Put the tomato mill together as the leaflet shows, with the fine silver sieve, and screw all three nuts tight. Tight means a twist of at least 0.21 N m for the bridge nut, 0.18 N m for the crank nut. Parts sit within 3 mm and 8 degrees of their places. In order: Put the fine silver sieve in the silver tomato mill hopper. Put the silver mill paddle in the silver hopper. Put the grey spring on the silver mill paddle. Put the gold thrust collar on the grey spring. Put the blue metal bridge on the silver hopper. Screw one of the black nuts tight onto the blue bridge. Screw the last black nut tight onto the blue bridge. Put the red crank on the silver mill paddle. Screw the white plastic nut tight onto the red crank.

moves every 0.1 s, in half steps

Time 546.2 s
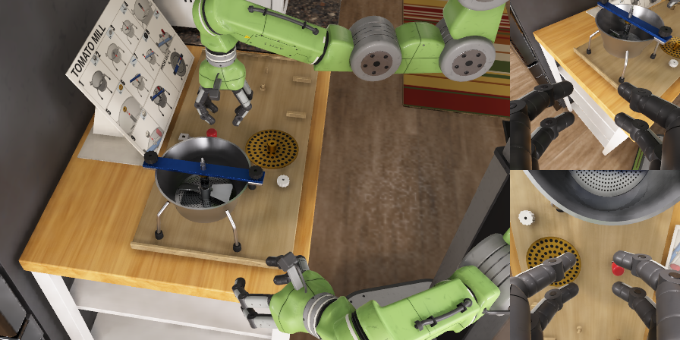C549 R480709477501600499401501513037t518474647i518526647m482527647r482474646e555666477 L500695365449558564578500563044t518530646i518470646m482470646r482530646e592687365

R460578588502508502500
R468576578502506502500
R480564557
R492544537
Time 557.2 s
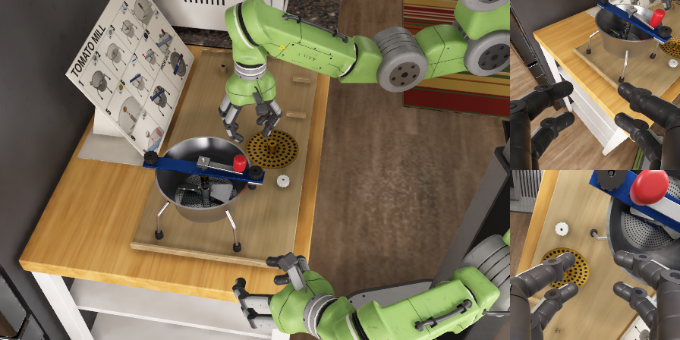C549 R496702460499600500407499463038t518473647i518527647m482527646r482473647e567668471 L500695365449558564578500562044t518530646i518470646m482470646r482530646e592688365

R529542533500402498500
R533552518500402500500
R538564503500400500500e542536505
R538574490502402500500e550526503
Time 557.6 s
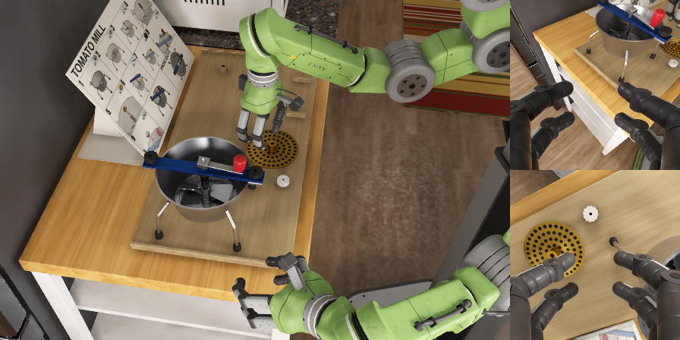C549 R502713464500600499455499411038t518473647i518527647m482527646r482473647e575677473 L500695365449558564578500562044t518530646i518470646m482470646r482530646e592687365

R536582480502410500500
R531578471500420500500
R523562474500440500500e522532500
R514540480500464500500e514514498
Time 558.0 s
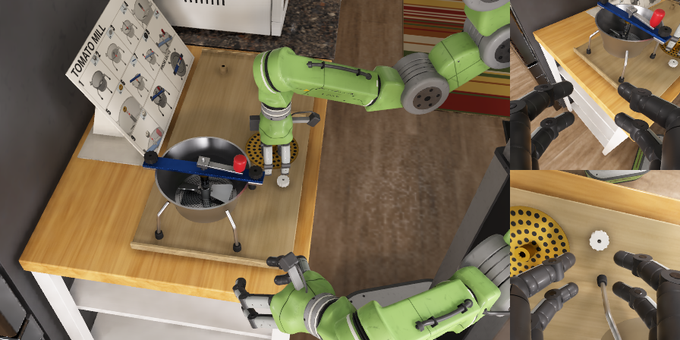C549 R508729459500600500511500401038t518473647i518527647m482527646r482473647e582685473 L500695365449558564578500562044t518530646i518470646m482470646r482530646e592688365

R508520489500482500500e508508499
Re504506499
hold
hold
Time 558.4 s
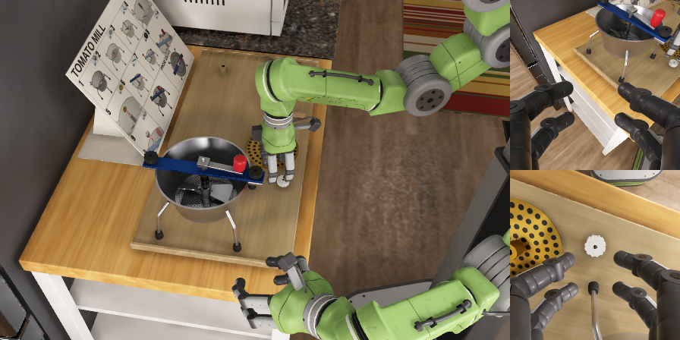C549 R509732457500600501519500402038t518473647i518527647m482527646r482473647e583686473 L500695365449558564578500562044t518530646i518470646m482470646r482530646e592688365

R502516500498500502500
R502532500
R502540500
R502540502
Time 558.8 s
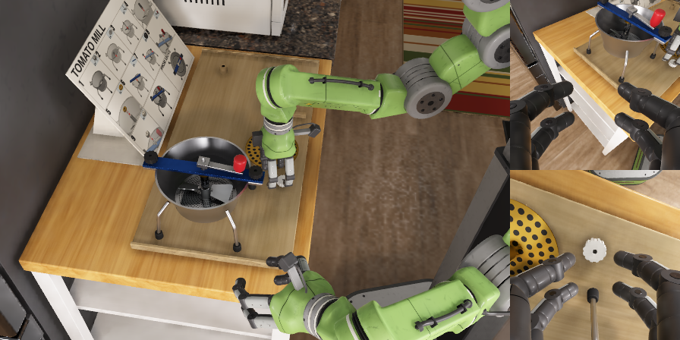C549 R509737457500600500519500402038t518473647i518527647m482527646r482473647e584688474 L500695365449558564578500563044t518530646i518470646m482470646r482530646e592688365

R502532502
R502520500
R502508500
hold
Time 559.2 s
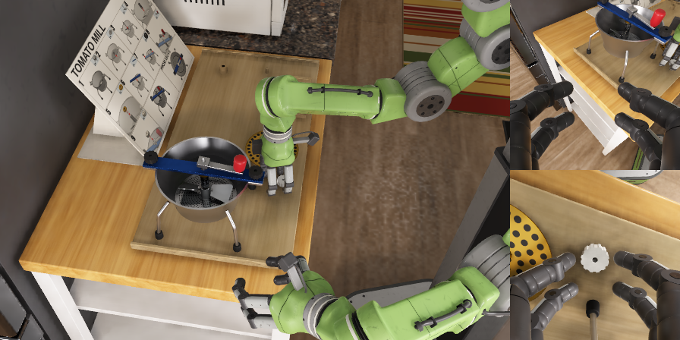C549 R509743457500600500519500402038t518473647i518527647m482527646r482473647e584690474 L500695365449558564578500562044t518530646i518470646m482470646r482530646e592688365

hold
Rt500504500i500497500m500498501r500503500
Rt500510500i500491500m500492501r500509500
R502500500t500513500i500488500m500488500r500512500
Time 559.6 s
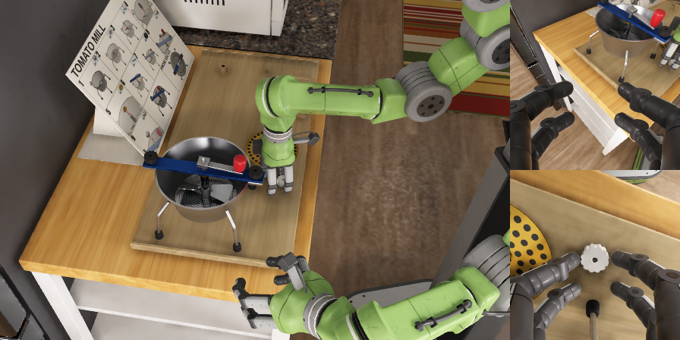C549 R509742457500600500519500402026t518480647i518522647m482522647r482478647e584690474 L500695365449558564578500562044t518530646i518470646m482470646r482530646e592688365

Rt500502499i500497499m500497499r500503499
Rt500506497i500491497m500492497r500508497
Rt500513494i500481492m500484493r500516493
Rt500519492i500474488m500476489r500523489
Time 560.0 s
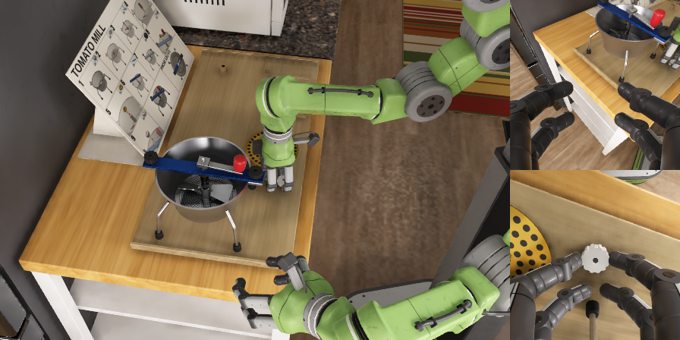C549 R509743457500600500519500402022t518482646i518520646m482508642r482492642e584690474 L500695365449558564578500562044t518530646i518470646m482470646r482530646e592688365

Rm500483492r500517492
Rt500519492i500473489m500488495r500512495
Ri500474489
hold
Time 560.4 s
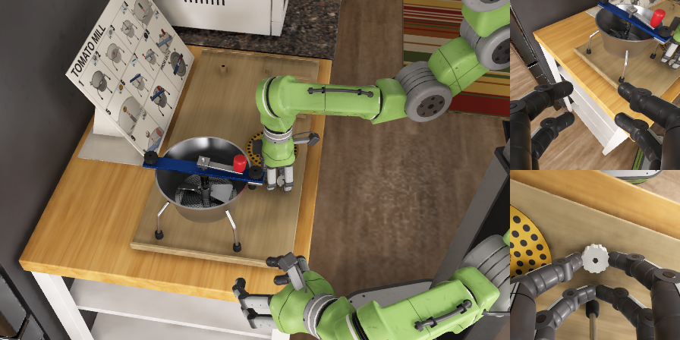C549 R509743457500600500519500402021t518482646i518519646m482506642r482495642e584690474 L500695365449558564578500562044t518530646i518470646m482470646r482530646e592688365

R502496500 L501498504
R502478502 L502500525498506500500
R500456502 L500504549498510500500
R496432510500494500500 L498506571498516498500
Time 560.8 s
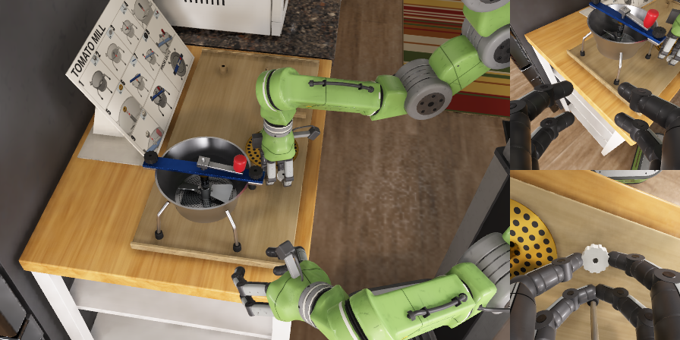C549 R509736457499600500519500402021t518482646i518519646m482506642r482495642e584688474 L500696372452558566581501559044t518530646i518470646m482470646r482530646e592688366

R491416519498484498500 L497506585496520497500
R476404532500468498500 L496506593496520499500
R461396540500452500500e451432500 L496506595498520500500e496504511
R447394533500438500500e469454501 L496508593500522498500e485500518
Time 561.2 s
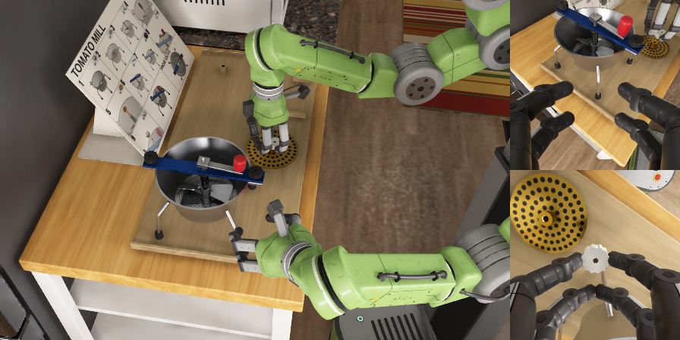C549 R503715464499600499545499411021t518482646i518519646m482506642r482495642e577678474 L499697392463560571589501546044t518530646i518470646m482470646r482530646e590688370

R438398516500426498500 L496508593500522500500
R426408491502414498500 L496510593500522500500
R420418468502406500500 L496506591500520500500
R423440442500402500500 L498510579502516500500
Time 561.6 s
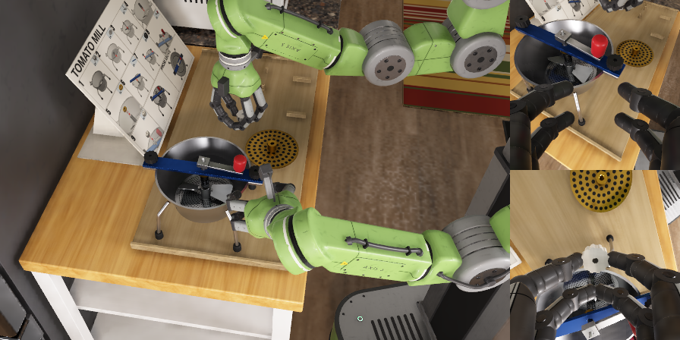C549 R487698461501600500590499456021t518482646i518519646m482506642r482495642e560664472 L498699411475561575595500531044t518530646i518470646m482470646r482530646e586688374

R430460425500402500500e421454464 L501510565502510500500
R443476417500414502500e438468461 L503512553502506500500
R460488418499430504500e456476462 L502512545
R475498425497448504500e469482466 L503510539
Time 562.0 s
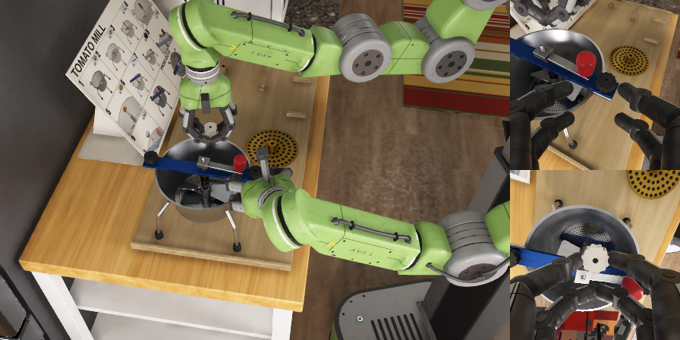C549 R475693444502600501599498514021t518482646i518519646m482506642r482495642e546655464 L498702423478560577596500527044t518530646i518470646m482470646r482530646e585689377

R485502432498462502500e479486470 L504510533
R492506444500474502500e484492473 L504506521
R496506455499482504500e489494480 L501502506
R501504474e496498489
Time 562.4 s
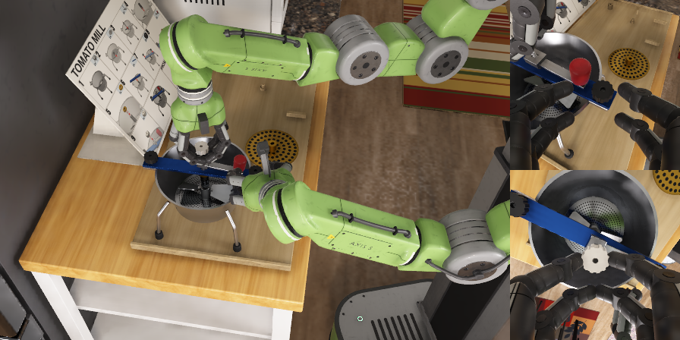C549 R473694433501600501595499531021t518482646i518519646m482506642r482495642e543652458 L498704426478560577596500528044t518530646i518470646m482470646r482530646e585690379

R501500492498498502500e496500497
Re496502499
hold
R504500501
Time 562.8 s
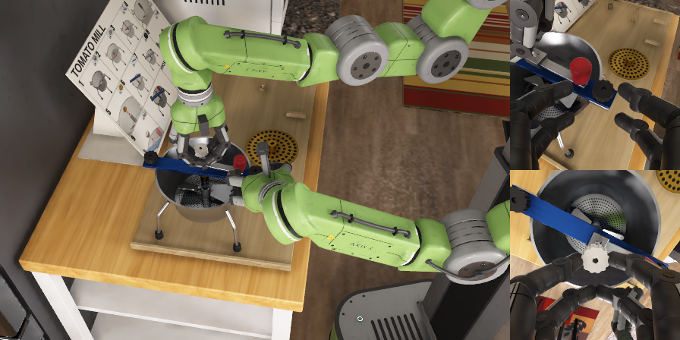C549 R473694433501600500595499532021t518482646i518519646m482506642r482495642e543652458 L498704426478560577596500528044t518530646i518470646m482470646r482530646e585690379

hold
L504498501
hold
L504498501
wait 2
R503506505 L503500505
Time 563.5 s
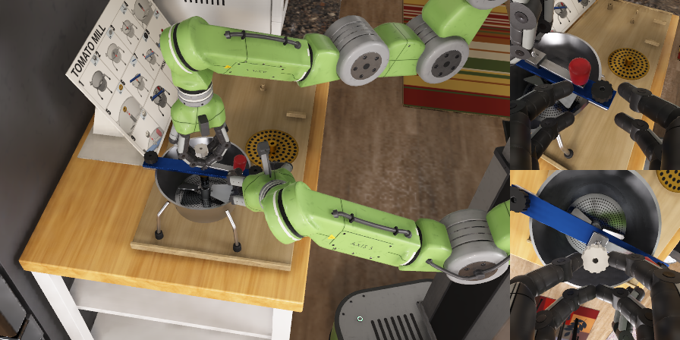C549 R473695433501600500595499532021t518482646i518519646m482506642r482495642e543652458 L498704426478560577596500528044t518530646i518470646m482470646r482530646e586690379

R505514509 L503502509500502500500
R505516509 L502504513
R503514507 L500502512
L501502506
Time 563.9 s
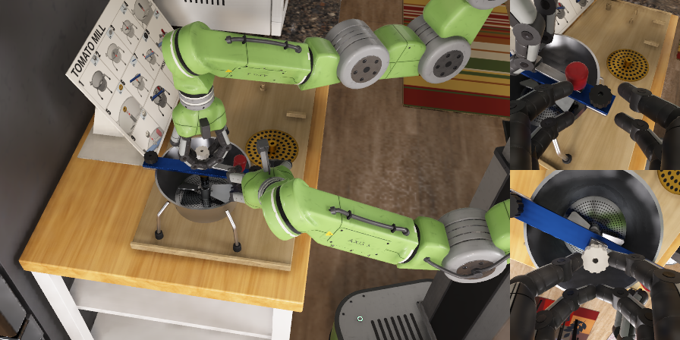C549 R473698434501600500595499532021t518482646i518519646m482506642r482495642e544655459 L498704429479560577596500527044t518530646i518470646m482470646r482530646e585690379

R504502501
hold
hold
R502498500
hold
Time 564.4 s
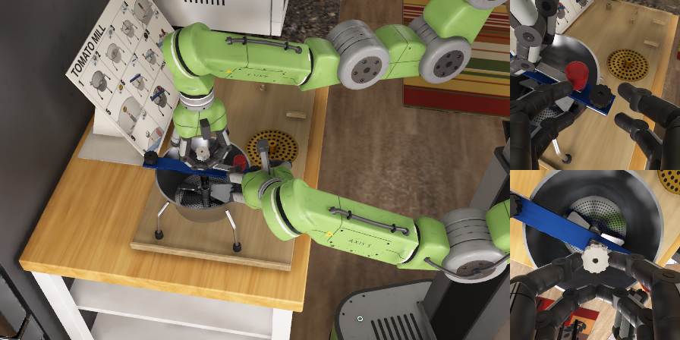C549 R473698434501600500595499532021t518482646i518519646m482506642r482495642e544655459 L498705428479560577596500527044t518530646i518470646m482470646r482530646e585690379

R502500500500500502500
R502504500
R502508500
R502510500
